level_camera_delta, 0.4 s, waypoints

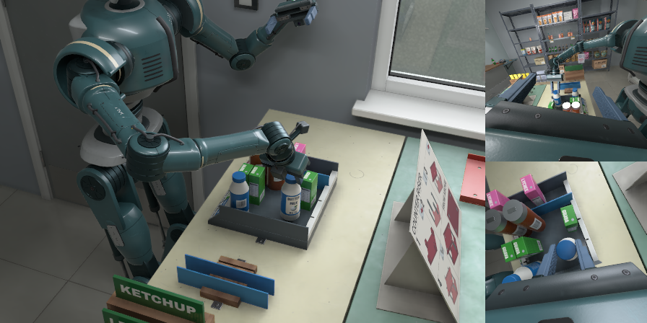R 117 977 1257, 25 87 43, 86 0 -51, 34. L 119 718 1613, -31 7 -95, -88 36 32, 110. Base. Camera 1152, -1 59 80, 100 1 0

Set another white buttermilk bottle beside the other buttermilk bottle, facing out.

R487491500500533500497 L500500500 B500500500
